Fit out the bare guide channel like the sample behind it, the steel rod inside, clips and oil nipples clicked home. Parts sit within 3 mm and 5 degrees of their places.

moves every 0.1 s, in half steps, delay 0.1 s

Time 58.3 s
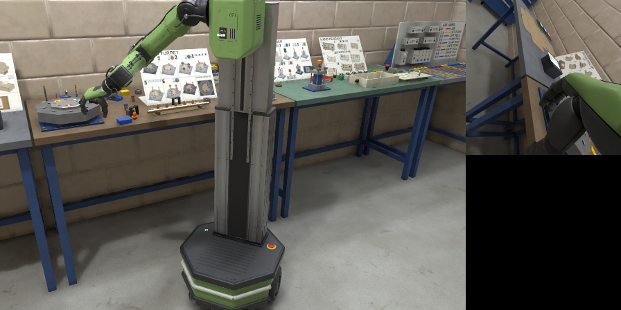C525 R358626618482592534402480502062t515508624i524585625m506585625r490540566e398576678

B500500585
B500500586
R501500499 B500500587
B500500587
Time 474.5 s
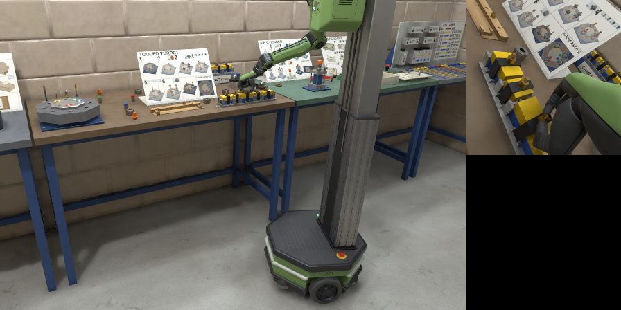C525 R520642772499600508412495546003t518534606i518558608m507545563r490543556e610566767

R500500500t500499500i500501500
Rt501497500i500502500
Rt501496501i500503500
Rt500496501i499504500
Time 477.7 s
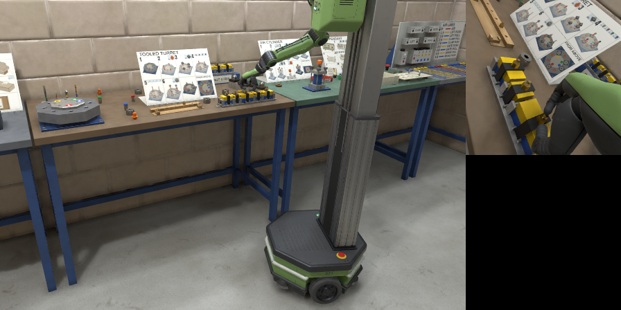C525 R521638770495600508408493540008t517529607i518561606m507543574r490540566e612562770

R498468504502502499500i497515507
R498454501501500502500i500504499
R502452496501500502500i501496495
R504470495i502495495
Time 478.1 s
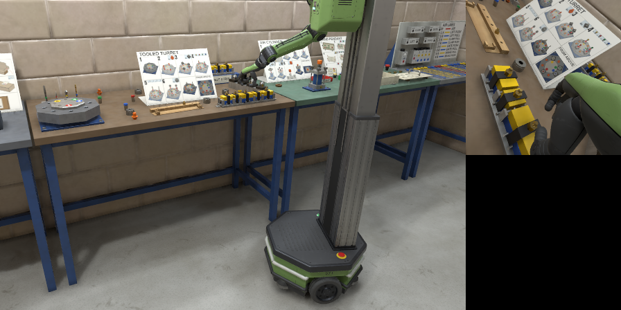C525 R521631771495599509409491540018t517525607i516573612m507543574r490540566e612557776

Ri501497497
hold
R498500501
hold
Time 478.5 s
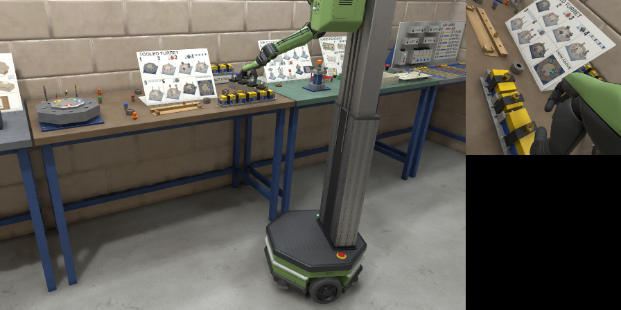C525 R521628770495599509409491540016t517525607i517569608m507543574r490540566e611553778

B501500501
B508500508
B521500521
R492502498 B536501533
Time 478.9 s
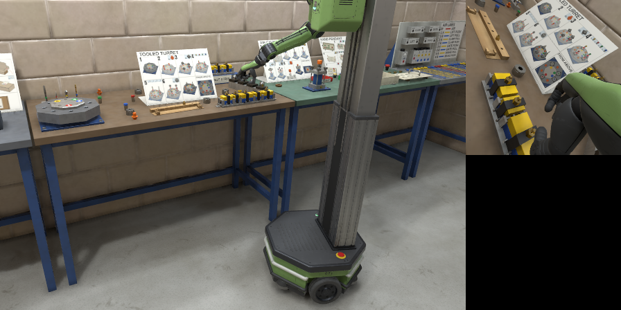C525 R518628768494599509408491538016t517525607i517569608m507543574r490540566e609553778

B548501541
R488504495 B555502549
B558502555
B556502554
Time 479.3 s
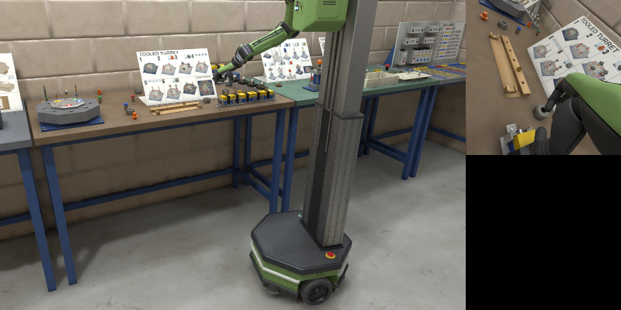C525 R482628749493599508403491524016t517525607i517569608m507543574r490540566e576553773

B550502548
B540501540
B527500526
R505498503 B512500511
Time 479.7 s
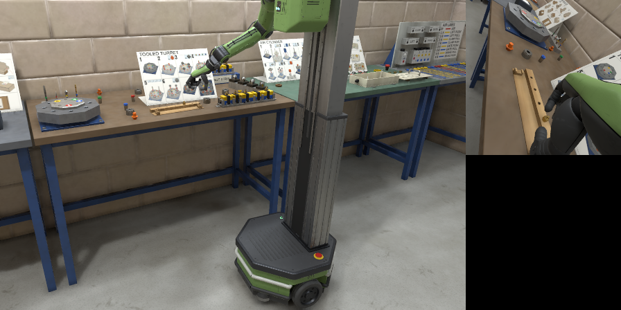C525 R452629726492599507401492511016t517525607i517569608m507543574r490540566e539553762

hold
R510496506
hold
hold
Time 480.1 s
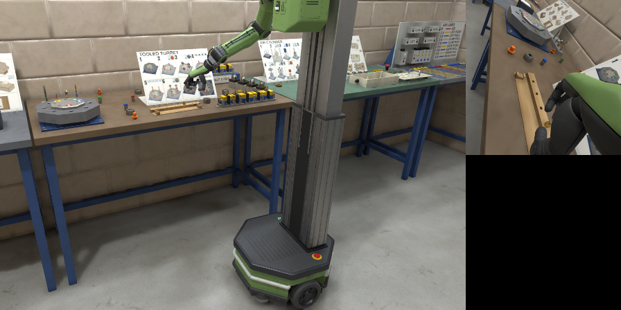C525 R452628726492599507401491510016t517525607i517569608m507543574r490540566e535553760

hold
hold
hold
hold
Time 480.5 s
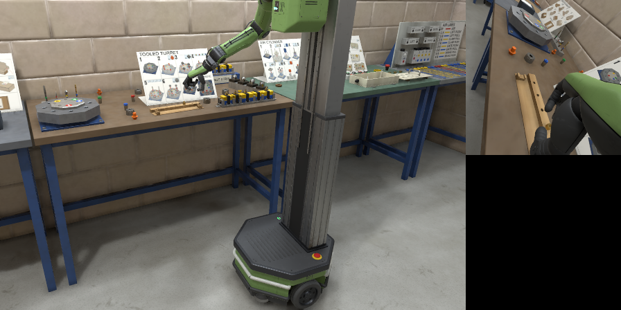C525 R451628725492599507401491510016t517525607i517569608m507543574r490540566e535553760

hold
R482494512504504501500
R463490529507508503500
R443498550507520505500
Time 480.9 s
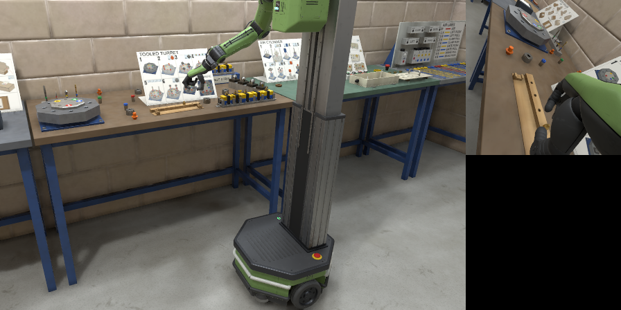C525 R449627727491599509401490512016t517525607i517569608m507543574r490540566e534553760

R433512568505532505500
R440534571500542502500
R454552561497546497500
R476554538495536495500
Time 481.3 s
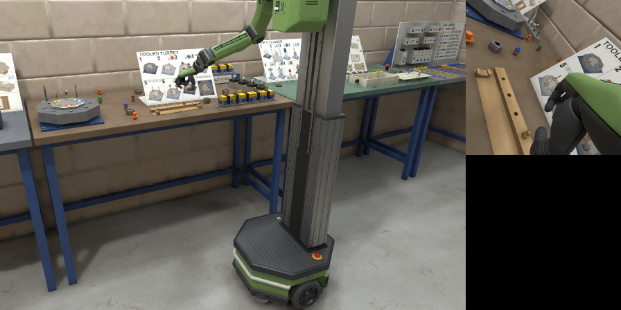C525 R437633740492599513407488536016t517525607i517569608m507543574r490540566e528559755

R496544517495522495500
R504524507
R503506503498504500500
hold
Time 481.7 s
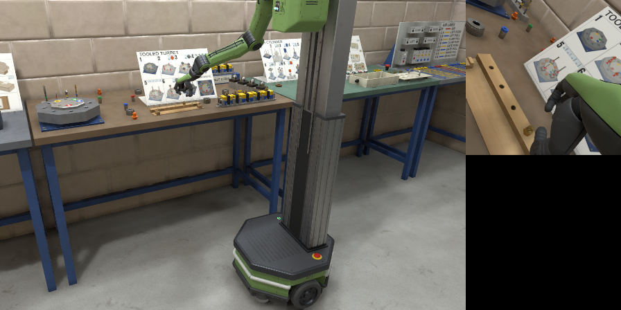C525 R436641744497599511413492549016t517525607i517569608m507543574r490540566e525566747

hold
R500518502500498498500
R501536504499496496500
R500542502497496497500
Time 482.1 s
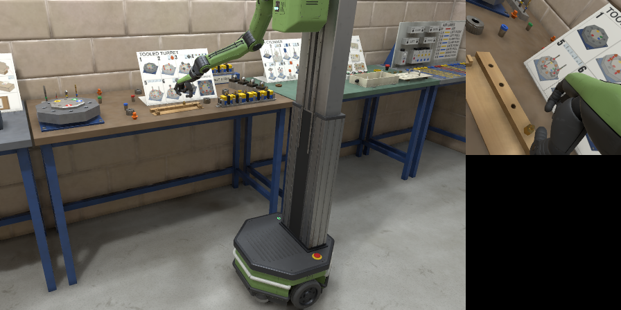C525 R436644745498599510413493548016t517525607i517569608m507543574r490540566e525568745

R500538500t500503500i500496500
R500534500498498498500t500501499i500497499
R502528500498498498500t500507497i501492496m500500497r500500498
R502516500t500500499i501498499m499500500r499500500
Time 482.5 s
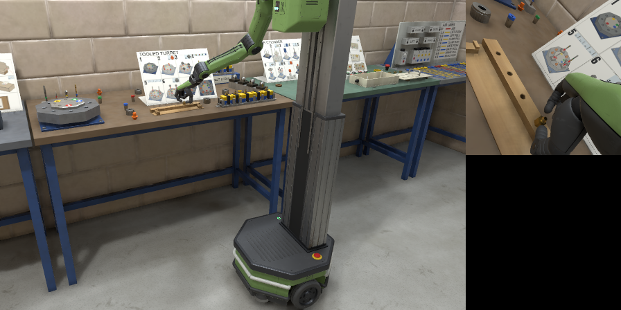C525 R436651745499600508412495547012t517527606i517566607m507543574r490540566e524570742

R500506500t500506498i501493498m500500498r500500498
Rt500499502i499502502m500500502r500500501
Rt500501500i500498500m500501500r501500500
Rt500500502i500499502m500500502r500500501
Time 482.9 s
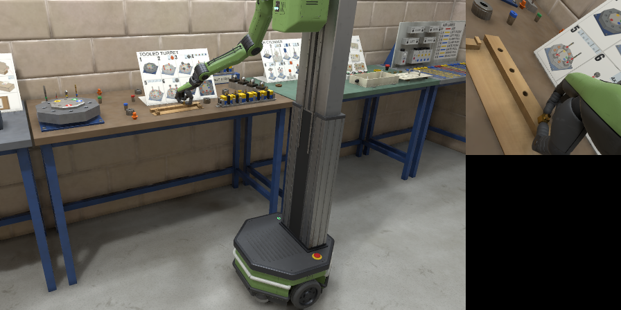C525 R436653745499600508412496547007t517530606i518562607m506543574r490540565e523571741

Rt500504501i500496501m500500501r500500501
Rt500504501i500496501
Rt500504500i500495500
Rt501503498i501496498m500500499r500500499
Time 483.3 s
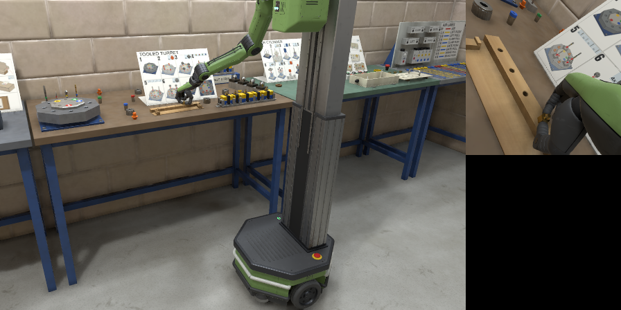C525 R436653745499600508412496547003t517533607i518559608m506543574r490540566e523571741

Rt501510493i502490493m500500497r500500497
R500500500t502517489i503485489
R500496500i503485490m500500497r500500497
R500482498502500502500t502518490i503483490m500500497r500500497
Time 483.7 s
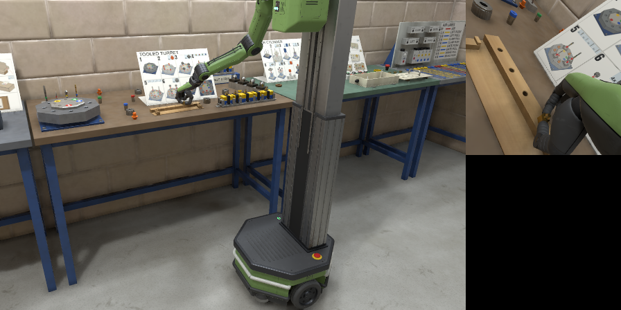C525 R436653745499600508412496547002t517534606i519558608m506543572r490540563e523571741

R502466498m500500497r500500497
R502450498503500503500m500500497r500500497
R502440500505500505500i503483489m500500497r500501497
R502440498505500505500
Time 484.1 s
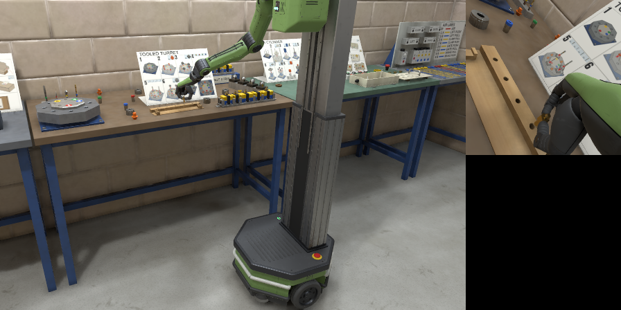C525 R436644744497599510412493547002t517534606i519558608m507543568r490540559e525568745

R502450498503502505500m500500497r500501498
R502470498
hold
R500500498t503518489m500501498r500501499
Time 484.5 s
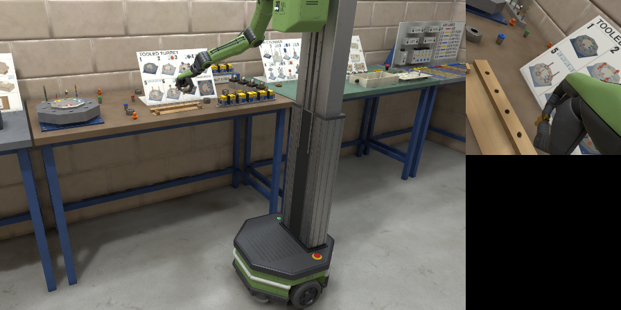C525 R436635744494599512412489547002t517534606i518558608m507543564r490542557e526563751

hold
hold
hold
B497500496
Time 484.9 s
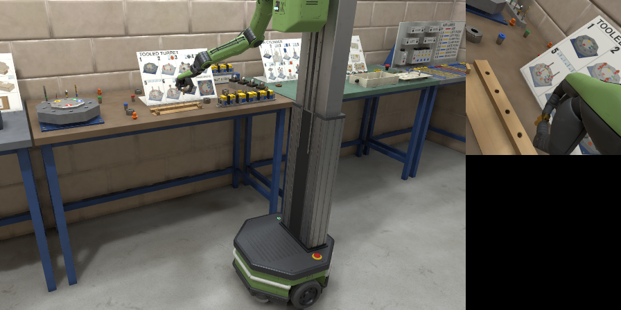C525 R436636744495599512412489547002t518534606i518558608m507544563r490543556e526563751

B488500484
B475501468
R510496506 B462502452
B452502440
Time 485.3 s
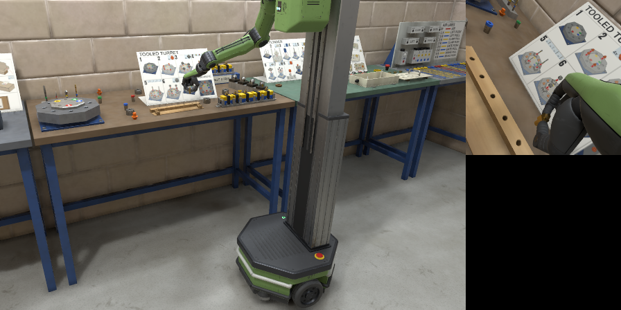C525 R447636755496599513416490553002t518534606i518558608m507544563r490543556e535563755

R510496505 B446503434
B445503430
B447503433
B452503440
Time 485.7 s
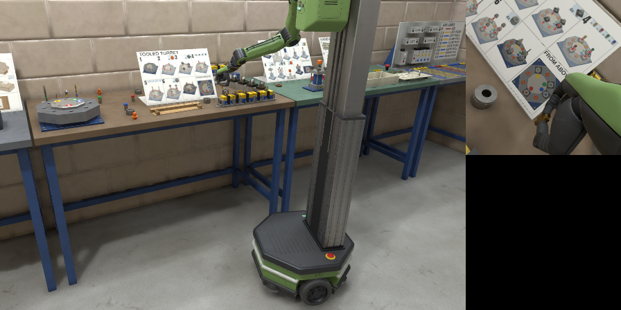C525 R493636786498599513428489568002t518534606i518558608m507544563r490543556e575563767

B461502451
B472501466
R493500497 B486501483
hold
